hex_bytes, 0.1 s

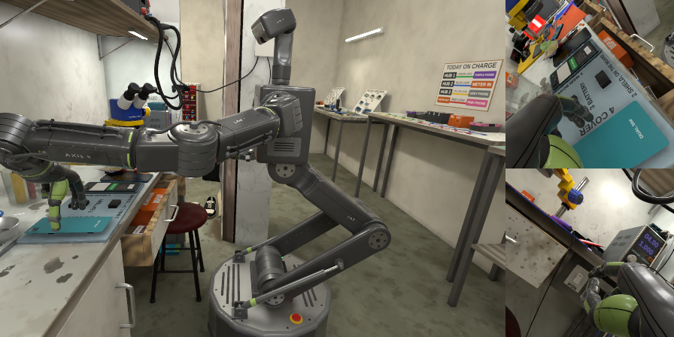R -194 434 1417, -70 70 -9, -70 -71 -9, 0, tips 33 78 95, 29 110 121, 6 40 64, -10 38 59, -22 38 54. L -397 304 561, -3 100 1, 11 1 -99, 80, tips 15 1 124, 24 -94 125, 7 -95 125, -10 -41 66, -21 -39 60. Base. Camera 1071, 2 30 95, 100 -5 0

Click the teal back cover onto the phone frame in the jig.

800800800800800800FFF800800800800800800800800800800800800800800800802801812800800800298800800800800800800800800800800800800800800800800800800
